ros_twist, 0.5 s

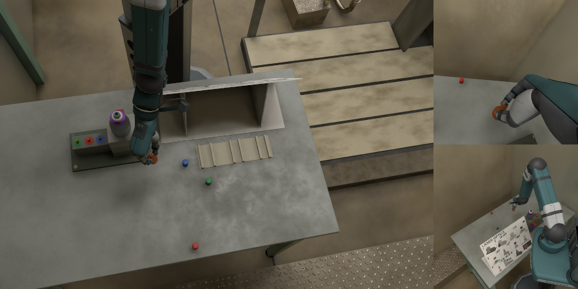R 331 -454 218, 20 5 -98, 22 -98 0, 4, tips 15 33 124, 16 59 125, 6 45 63. Base. Camera 647 -678 1296, -18 32 -93, 75 65 8

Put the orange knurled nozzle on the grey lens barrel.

twist: {linear: {x: -0.235, y: 0.015, z: 0.114}, angular: {x: 0.00, y: -0.01, z: -0.44}}
gripper: {position: 0.000}
thumb: {thumb_x: 0.000, thumb_y: 0.000, thumb_z: 0.000}
index: {index_x: 0.000, index_y: 0.000, index_z: 0.000}
middle: {middle_x: 0.000, middle_y: 0.000, middle_z: 0.000}
cmd_vel: {linear: {x: 0.000, y: 0.000}, angular: {z: 0.000}}
